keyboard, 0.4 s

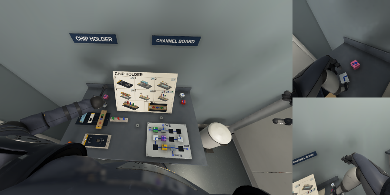R 452 287 166, -59 47 65, 64 -22 74, 96, tips 15 -12 123, 21 106 124, 4 106 125, -13 107 122, -28 104 102. L -333 645 418, 14 94 32, 91 0 -41, 28, tips 15 -17 124, 15 -77 126, 7 -43 74, -10 -40 66, -22 -39 59. Base. Head 12 54. Camera 698, 0 81 58, 100 0 0

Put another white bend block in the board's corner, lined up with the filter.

L> a2 f15 s1 q1
